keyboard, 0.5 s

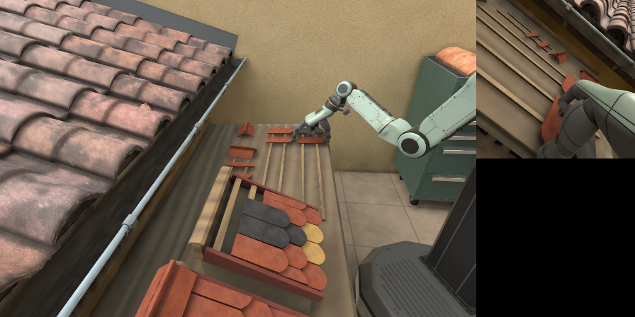R 300 638 1061, 2 100 0, -99 2 16, 82, tips 20 -2 148, 27 50 76, 5 149 145, -13 45 71. Base. Camera 1468, -6 55 83, 99 10 0

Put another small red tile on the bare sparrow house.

> x24 thumb 0 15 0 middle 0 -9 3
